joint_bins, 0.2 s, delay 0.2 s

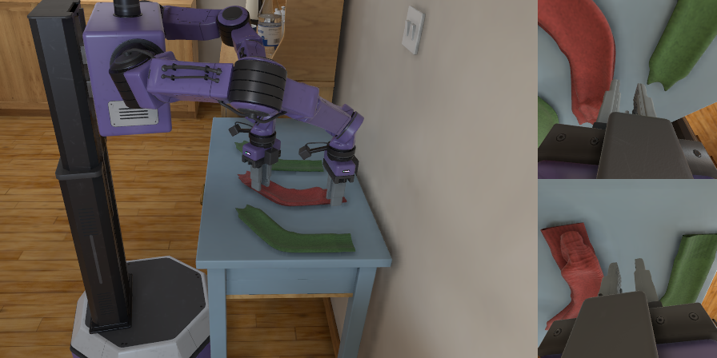R joints 109 48 46 95 -59 -71 60, 522 -289 800, 0 0 -100, -3 -100 0, 22. L joints 96 -20 66 77 -55 -78 56, 350 -187 800, 0 0 -100, -85 -53 0, 22. Torso joints 706. Base. Camera 107 -1179 1440, 22 82 -52, 97 -23 4

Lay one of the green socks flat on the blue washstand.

128 127 128 128 128 128 128 60 128 128 128 128 128 128 128 59 128 126 128 116
